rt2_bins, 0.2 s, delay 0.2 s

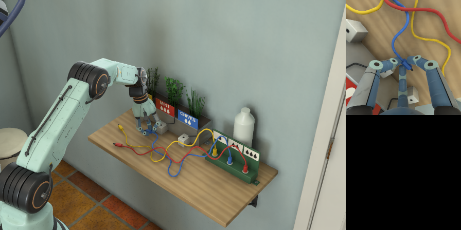R 538 334 36, 14 -17 -98, -65 73 -22, 13, tips 0 -13 146, 15 9 147, -12 5 145. Base. Camera -115 -1028 1290, 38 69 -62, 87 -49 0

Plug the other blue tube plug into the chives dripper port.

0 127 128 133 128 128 128 255 128 128 128 128 128 128 128 128 128 128 128 128
